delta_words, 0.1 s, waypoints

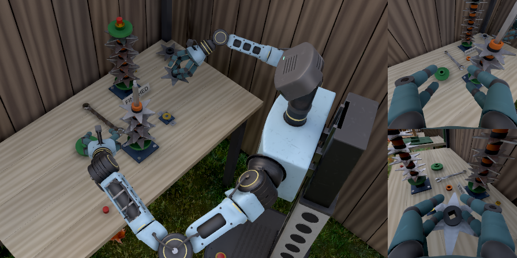R -6 1261 1276, -78 50 -36, -42 0 91, 27, tips 19 -22 131, 19 22 131, -19 26 132, -19 -25 132. L -240 1169 854, -19 50 84, 97 0 22, 53, tips 19 35 131, 19 -35 131, -19 -35 131, -19 35 131. Base. Camera 1429, 4 79 61, 100 -5 0

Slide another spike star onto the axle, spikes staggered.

R left 12 up 69 near 61 tipaway 0 open 1t500500500i500500500m500482494r500518495 L down 1 near 1 tipaway 0 open 1t500500500i500500500m500501500r500500500 B500500500
